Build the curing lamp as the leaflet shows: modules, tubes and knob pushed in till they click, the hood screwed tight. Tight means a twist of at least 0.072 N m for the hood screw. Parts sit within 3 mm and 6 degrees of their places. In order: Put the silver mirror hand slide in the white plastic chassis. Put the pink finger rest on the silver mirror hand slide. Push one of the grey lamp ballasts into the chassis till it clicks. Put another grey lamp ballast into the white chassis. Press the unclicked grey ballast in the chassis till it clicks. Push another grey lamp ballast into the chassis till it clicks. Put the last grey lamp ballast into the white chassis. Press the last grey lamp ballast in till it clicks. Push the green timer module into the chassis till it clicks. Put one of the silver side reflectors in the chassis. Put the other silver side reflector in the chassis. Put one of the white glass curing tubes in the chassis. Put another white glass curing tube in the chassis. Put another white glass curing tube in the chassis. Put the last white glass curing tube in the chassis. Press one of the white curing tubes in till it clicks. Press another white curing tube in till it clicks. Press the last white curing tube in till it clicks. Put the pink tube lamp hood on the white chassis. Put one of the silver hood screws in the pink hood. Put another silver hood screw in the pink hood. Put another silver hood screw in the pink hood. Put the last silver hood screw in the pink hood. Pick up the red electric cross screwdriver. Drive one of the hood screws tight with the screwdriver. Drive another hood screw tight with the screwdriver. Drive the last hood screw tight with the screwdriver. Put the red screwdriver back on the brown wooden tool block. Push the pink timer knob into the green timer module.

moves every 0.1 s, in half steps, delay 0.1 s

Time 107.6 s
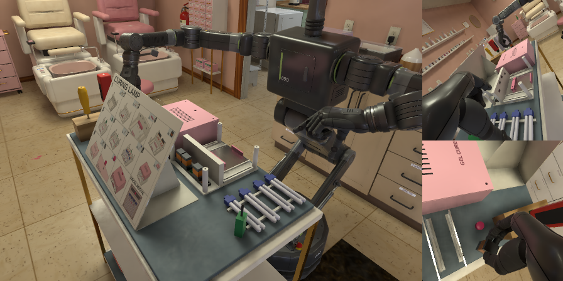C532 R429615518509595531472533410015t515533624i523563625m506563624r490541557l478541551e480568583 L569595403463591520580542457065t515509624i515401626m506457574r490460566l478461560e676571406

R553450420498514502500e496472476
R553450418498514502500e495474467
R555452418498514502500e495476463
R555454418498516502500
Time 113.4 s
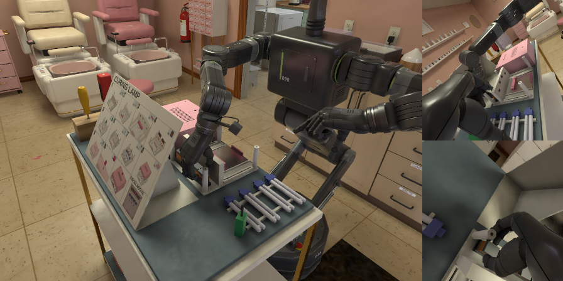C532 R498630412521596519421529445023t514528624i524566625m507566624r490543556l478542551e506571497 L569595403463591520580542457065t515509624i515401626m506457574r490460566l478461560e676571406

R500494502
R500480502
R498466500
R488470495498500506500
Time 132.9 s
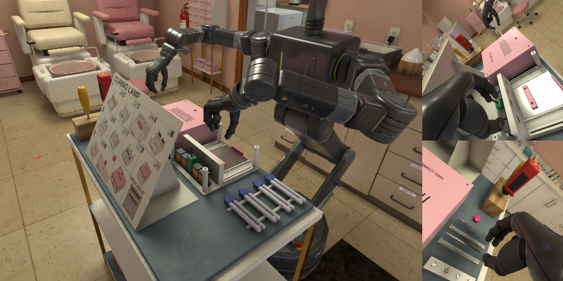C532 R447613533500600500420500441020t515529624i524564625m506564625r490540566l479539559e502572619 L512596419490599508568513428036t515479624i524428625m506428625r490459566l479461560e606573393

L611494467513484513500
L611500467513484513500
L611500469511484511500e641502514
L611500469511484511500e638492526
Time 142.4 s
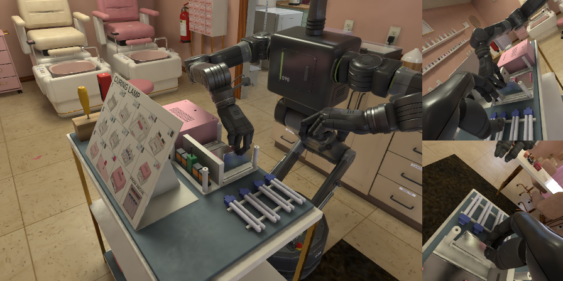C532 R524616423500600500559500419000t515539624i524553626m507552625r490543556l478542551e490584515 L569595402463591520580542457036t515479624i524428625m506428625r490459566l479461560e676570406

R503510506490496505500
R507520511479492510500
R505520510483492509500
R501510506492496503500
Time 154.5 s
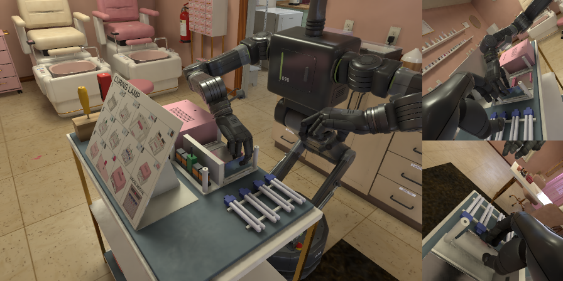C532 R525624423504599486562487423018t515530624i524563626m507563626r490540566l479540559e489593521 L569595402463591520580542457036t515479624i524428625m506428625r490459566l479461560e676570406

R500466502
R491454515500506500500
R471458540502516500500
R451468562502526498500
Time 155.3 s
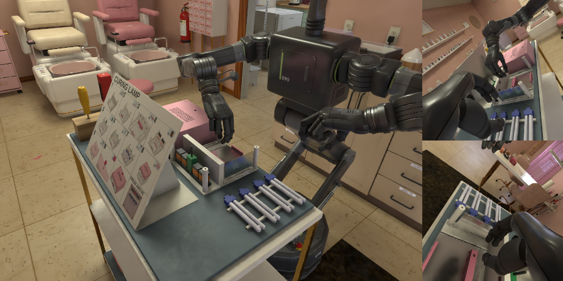C532 R511614440502599488540488409018t515530624i524563626m507564626r490540566l479540559e481588538 L569595403463591520580542457036t515479624i524428625m506428625r490459566l479461560e676570406

R433492583504536498500e486490593
R433492583504536498500
R431496584504538496500
R431496584504536498500
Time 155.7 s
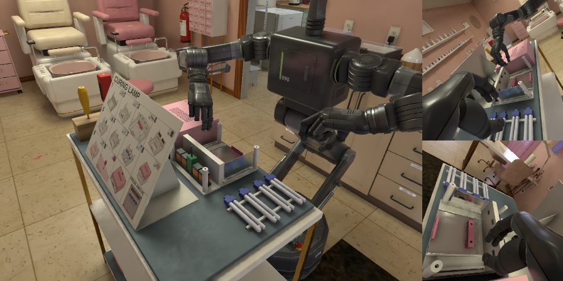C532 R496613457500599490515490402018t515530624i524563626m507564626r490540566l479540559e478586558 L569595402463591520580542457036t515479624i524428625m506428625r490459566l479461560e676570406

R431496584504536498500
R431498584504536498500
R433500583504536498500
R431498584504538498500
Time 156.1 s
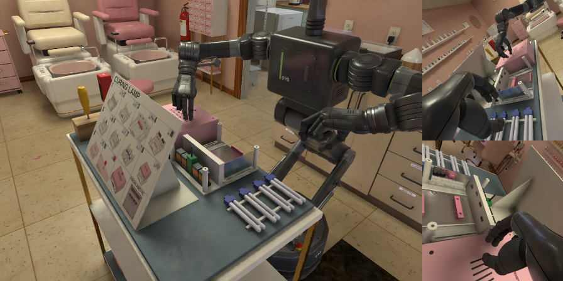C532 R482613474499600492488492401018t515530624i524563626m507564626r490540566l479540559e479584576 L569595402463591520580542457036t515479624i524428625m506428625r490459566l479461560e676570406

R431498582502538498500e522480576
R431498584502536498500e524478570
R431498582504536498500e525480562
R431498582504536498500
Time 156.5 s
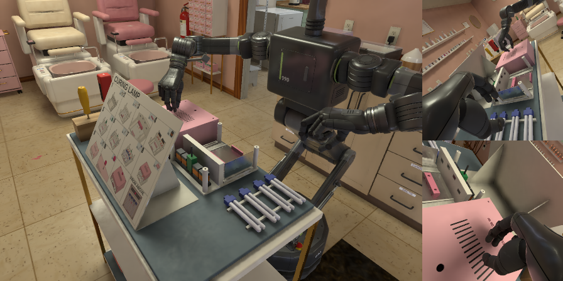C532 R468613492499600494462494408018t515530624i524563626m507564626r490540566l479540559e484581592 L569595403463591520580542457036t515479624i524428625m506428625r490459566l479461560e676570406

R431498582504536498500
R431500584504538498500
R431500582504538498500
R431500580504536498500
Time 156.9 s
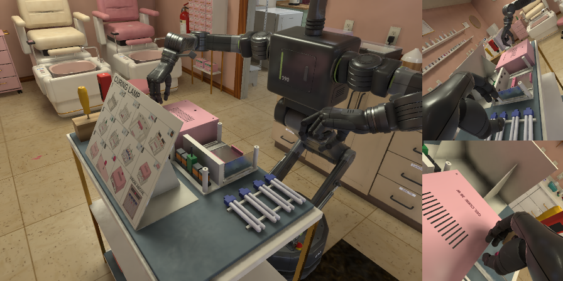C532 R452613511499600498437498423018t515530624i524563626m507564626r490540566l479540559e491577605 L569595403463591520580542457036t515479624i524428625m506428625r490459566l479461560e676570406

R435498577504534498500
R444498566502530500500
R455498552502524500500
R471498534502516500500
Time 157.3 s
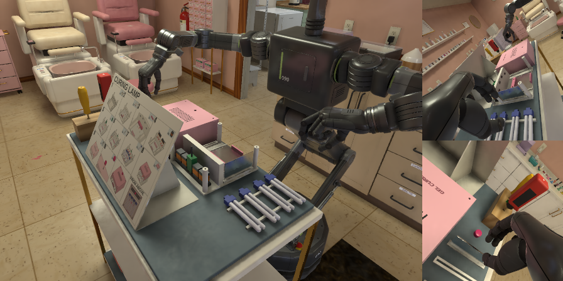C532 R440612525500600499422499438018t515530624i524563626m507564626r490540566l479540559e494576610 L569595403463591520580542457036t515479624i524428625m506428625r490459566l479461560e676570406

R487498515
hold
hold
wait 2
R500500498
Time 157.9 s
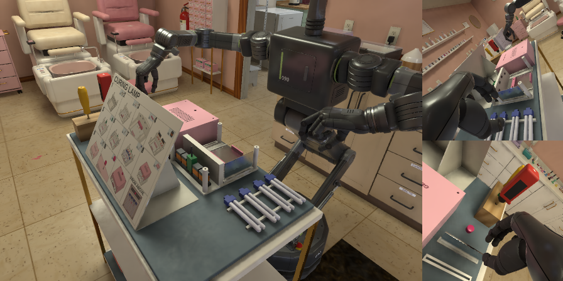C532 R438612527500600500420500441018t515530624i524563626m507564626r490540566l479540559e494576611 L569595403463591520580542457036t515479624i524428625m506428625r490459566l479461560e676570406

R500500496
hold
hold
hold
R509514489t500499500i500501500m500501500
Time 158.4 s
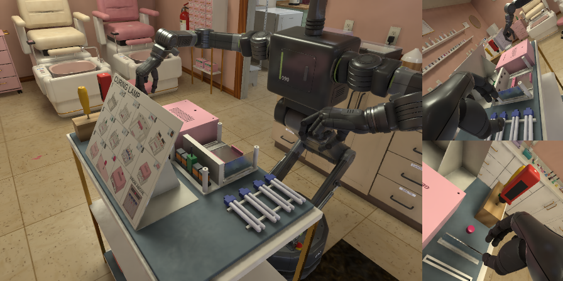C532 R438613526500600500420500440018t515530624i524563626m507564626r490540566l479540559e494576610 L569595403463591520580542457036t515479624i524428625m506428625r490459566l479461560e676570406

R518530477
R522542472500500502500
R518544475
R511542485
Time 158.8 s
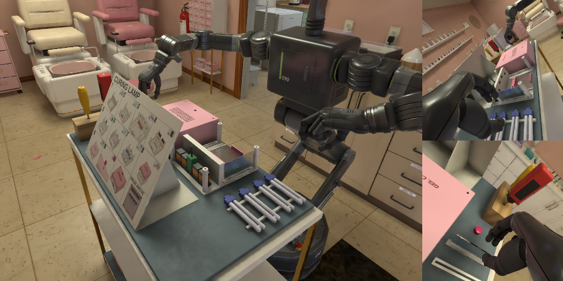C532 R442619522499600500420499440020t515529624i524564626m507564626r490540566l479540559e493577609 L569595403463591520580542457036t515479624i524428625m506428625r490459566l479461560e676570406

R504536494
R500520500
hold
R500500500
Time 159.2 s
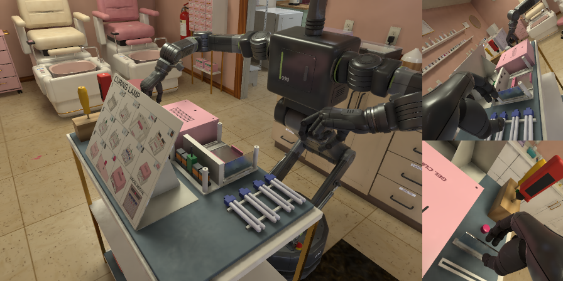C532 R442625521499600500420499441020t515529624i524564626m507564626r490540566l479540559e493579608 L569595403463591520580542457036t515479624i524428625m506428625r490459566l479461560e676570406

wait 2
Rt500505500i500493500m500494500
hold
Rt500505500i500493499m500494499
Rt500504500i500493499m500494499
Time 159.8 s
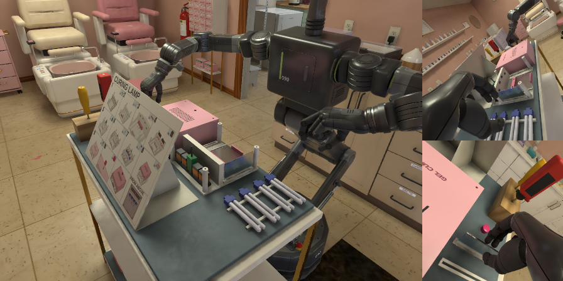C532 R443625521499600500420499441012t515533624i524559626m507560626r490540566l479540559e493579608 L569595403463591520580542457036t515479624i524428625m506428625r490459566l479461560e676570406

Rt499504500i500494500m500494500
Rt499504500i500495500
Rt500505500m500496500
Rt500504499i499497499m499498499
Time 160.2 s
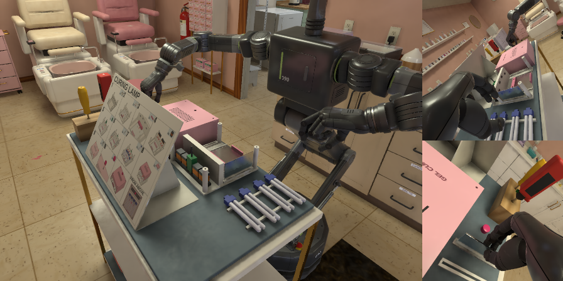C532 R443625521499600500420499441001t515537625i524552626m507553626r490540566l479540559e493579608 L569595403463591520580542457036t515479624i524428625m506428625r490459566l479461560e676570406

Rt501510496i498494497m499496497r500500498l500500499
Rt502516493i498491496m499493496r500500497l500500497
Rt502517493
Ri498491497r500500497l501500498
Rr500500497l501501498
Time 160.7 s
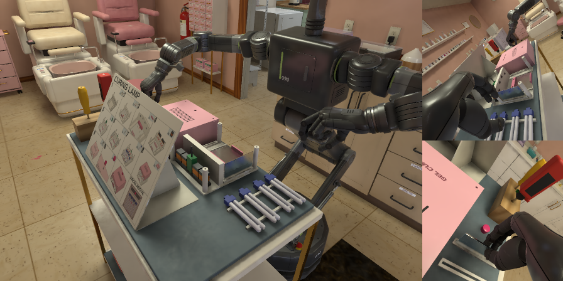C532 R442625521499600500420499441000t515539624i525551625m506552625r490540563l479540556e493579608 L569595403463591520580542457036t515479624i524428625m506428625r490459566l479461560e676570406

Rl501501498
Rr500500497l500500498
Ri497491496l500500498
R500482500r500501497l500500498
R500456500
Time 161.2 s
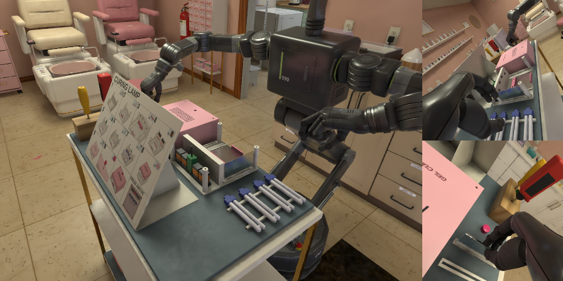C532 R442625521499600500420499441000t515538624i525551626m506552625r490540559l479540553e493579608 L569595403463591520580542457036t515479624i524428625m506428625r490459566l479461560e676570406

R502428500l500501498
R502406500r499501499e494478496
R504394498500498500500
R507390493500494500500
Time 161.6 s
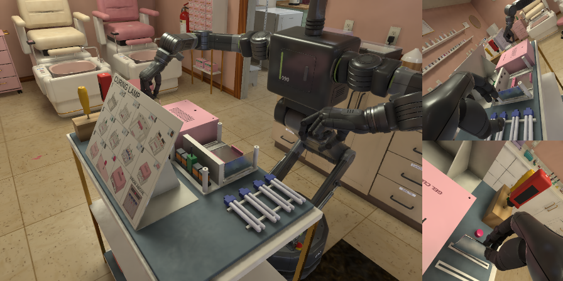C532 R443613521499600499420499441000t515539624i524551625m506552625r490541557l479541551e492576608 L569595403463591520580542457036t515479624i524428625m506428625r490459566l479461560e676570406

R520404478500482500500r500501499
R538422457500468500500
R555446438500454500500
R569472426502444498500
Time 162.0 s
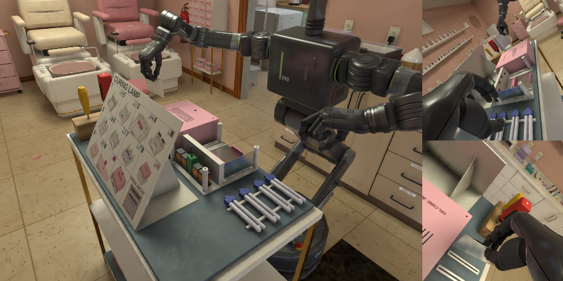C532 R447593516498600499427498431000t515539624i524551625m506552625r490542556l478541551e489573603 L569595403463591520580542457036t515479624i524428625m506428625r490459566l479461560e676570406

R571492422502442498500
R571498422500440500500e476502450
R573498422498440500500e477502444
R573498422500440500500e475504436
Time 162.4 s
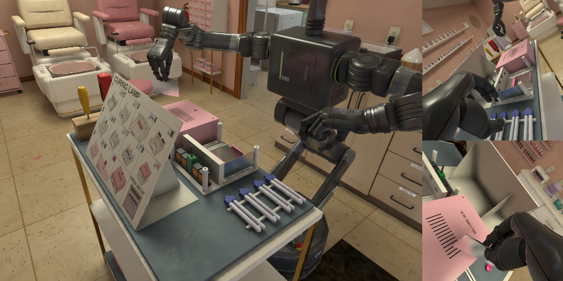C532 R461590500499600500461500408000t515539624i524551625m506552625r490542556l478541551e483574593 L569595403463591520580542457036t515479624i524428625m506428625r490459566l479461560e676570406

R573500422500440498500e476506426
R571500422500440498500
R573498422500440498500
R573500424500442500500
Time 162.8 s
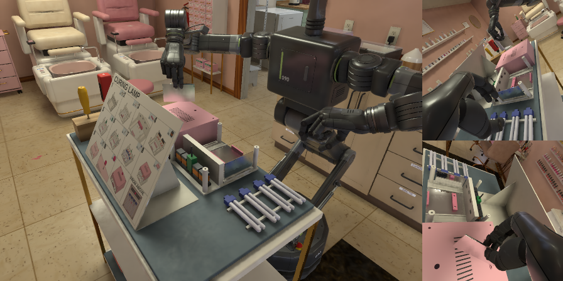C532 R478590482499600500509500400000t515539624i524551625m506552625r490542556l478541551e478575573 L569595403463591520580542457036t515479624i524428625m506428625r490459566l479461560e676570406

R571502424500442500500
R571510426500442500500
R560532437500450498500
R544564456498464498500e506532452
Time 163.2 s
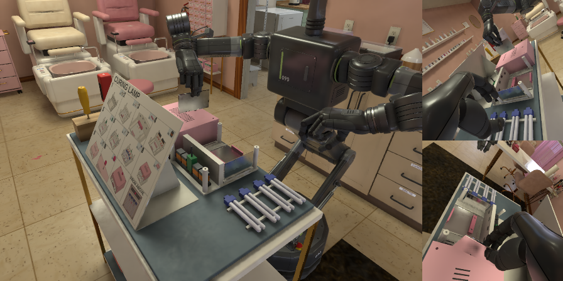C532 R491591468499600500544501410000t515539624i524551625m506552625r490542556l478541551e477576557 L569595402463591520580542457036t515479624i524428625m506428625r490459566l479461560e676570406

R522586478498482500500e505540486
R508592495e503542506
R502580502e505540512
R500560504
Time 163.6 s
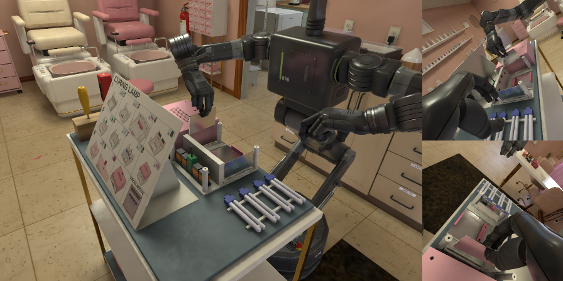C532 R497607461500600500559500419000t515539624i524551625m506552625r490542556l478541551e478584551 L569595402463591520580542457036t515479624i524428625m506428625r490459566l479461560e676570406

R502536502
R502516502
R500502502
hold
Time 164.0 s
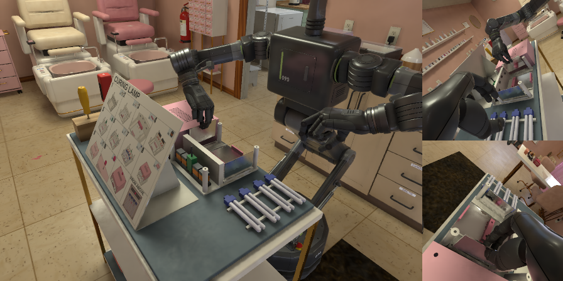C532 R497616461500600500559500419000t515539624i524551625m506552625r490542556l478541551e479589553 L569595402463591520580542457036t515479624i524428625m506428625r490459566l479461560e676570406

hold
R500496504500498500500
hold
R503504506492502503500
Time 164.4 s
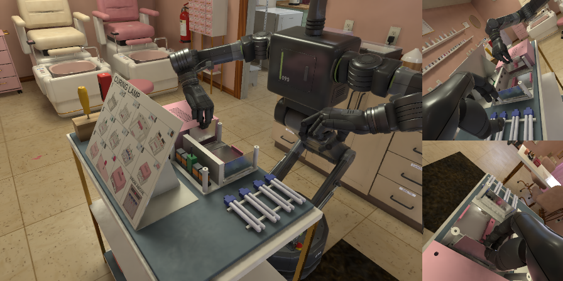C532 R497616461500600500559500419000t515539624i524551625m506552625r490542556l478541551e479588553 L569595402463591520580542457036t515479624i524428625m506428625r490459566l479461560e676570406

R507516513477508508500
R507520517475510510500
R505514512
R502508504
